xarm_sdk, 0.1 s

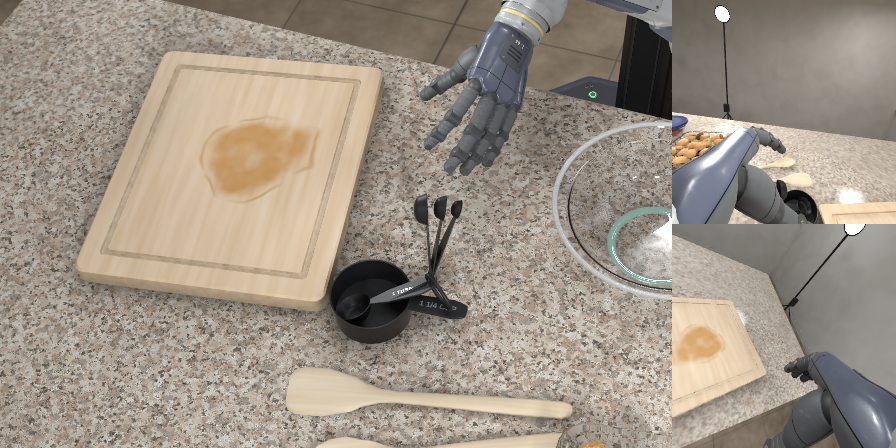R 592 3 346, 0 0 -100, 100 0 0, 96, tips 15 -12 123, 21 106 124, 4 106 125, -13 107 122, -28 104 102. L 573 481 267, 75 -8 -66, -33 -91 -26, 96, tips 20 10 123, 21 -96 125, 4 -139 114, -15 -134 108, -35 -118 91. Camera 905 1315 1264, -14 -59 -80, -93 36 -11
right.set_servo_cartesian([592.1, 2.6, 346.2, -179.9, 0.1, 90.0])
right.set_gripper_position(850)
right.move_thumb(14.9, -12.0, 123.1)
right.move_index(21.1, 105.6, 124.2)
right.move_middle(3.9, 106.3, 125.3)
right.move_ring(-12.6, 106.7, 121.6)
right.move_little(-28.2, 104.4, 102.2)
left.set_servo_cartesian([573.4, 481.5, 267.0, -158.1, -44.6, -35.5])
left.set_gripper_position(850)
left.move_thumb(20.1, 10.4, 123.5)
left.move_index(21.0, -95.7, 125.4)
left.move_middle(4.0, -139.2, 114.2)
left.move_ring(-15.3, -133.5, 108.2)
left.move_little(-35.0, -118.2, 91.3)

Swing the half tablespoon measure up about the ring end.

right.set_servo_cartesian([592.2, 2.3, 346.1, -179.9, 0.0, 90.0])
left.set_servo_cartesian([557.2, 459.5, 282.0, -159.3, -40.1, -33.7])
left.move_thumb(20.1, 10.4, 122.5)
left.move_index(21.5, -96.3, 125.7)
left.move_middle(4.0, -139.3, 114.1)
left.move_ring(-15.3, -133.2, 108.6)
left.move_little(-35.0, -118.1, 91.4)
